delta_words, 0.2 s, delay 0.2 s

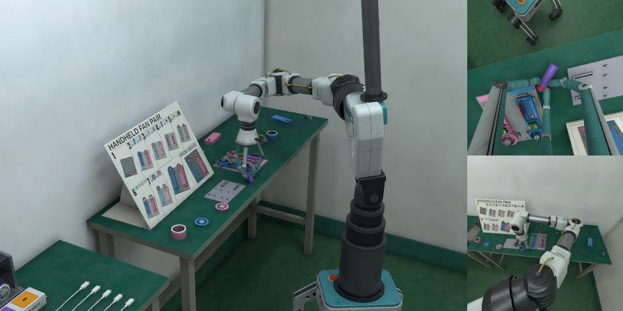R 52 1082 2020, 0 100 0, -95 0 -31, 15, tips 0 -17 199, 9 9 198, -9 9 198. Base. Camera 1097, 0 44 90, 100 0 0

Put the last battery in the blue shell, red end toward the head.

R up 8 tipaway 0 close 15t500511497i496491497m505490498 B500500500
